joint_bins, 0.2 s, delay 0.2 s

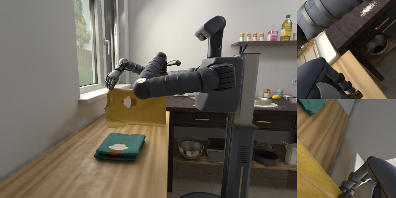R joints 82 31 -56 62 93 -76 -63, 698 -175 1075, 34 1 -94, 12 99 6, 0, tips 15 39 125, 22 52 126, 5 50 125, -12 47 122, -27 49 109. L joints 79 5 -63 114 85 -82 8, 313 -128 1075, 0 1 -100, 12 99 1, 0, tips 13 -38 125, 22 -52 126, 2 -51 125, -13 -47 122, -28 -49 109. Torso joints 675. Base. Camera 275 966 1206, 13 -98 -17, -99 -14 0

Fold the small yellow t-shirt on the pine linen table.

136 131 125 130 128 128 139 0 128 128 128 128 128 128 128 128 128 128 128 128 128 128 128 137 128 136 121 144 117 118 0 128 128 128 128 128 128 128 128 128 128 128 128 128 128 128 128 128 128 128
